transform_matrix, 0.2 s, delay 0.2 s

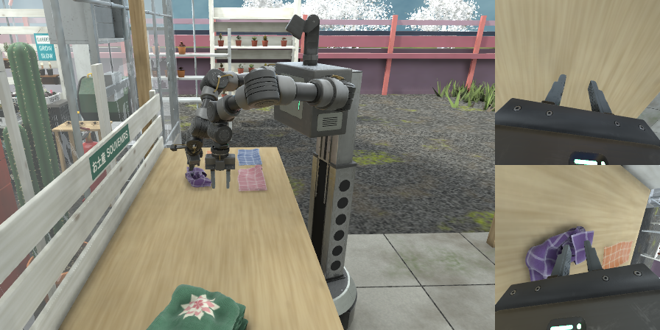R 554 -182 885, 1 -60 -80, 2 -80 60, 26. L 509 173 927, 0 -1 -100, -95 32 0, 43. Base. Camera 854 1376 1486, -33 -87 -36, -94 35 0
right matrix: 1.000 0.018 0.010 0.554 0.020 -0.800 -0.599 -0.182 -0.003 0.599 -0.801 0.885; gripper: 0.026
left matrix: -0.322 -0.947 0.003 0.509 -0.947 0.322 -0.006 0.173 0.005 -0.004 -1.000 0.927; gripper: 0.043
base: 0.000 0.000 0.000

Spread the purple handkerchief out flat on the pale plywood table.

right matrix: 1.000 0.020 0.019 0.554 0.028 -0.747 -0.665 -0.189 0.001 0.665 -0.747 0.859
left matrix: -0.322 -0.947 0.002 0.509 -0.947 0.322 -0.006 0.173 0.005 -0.004 -1.000 0.927
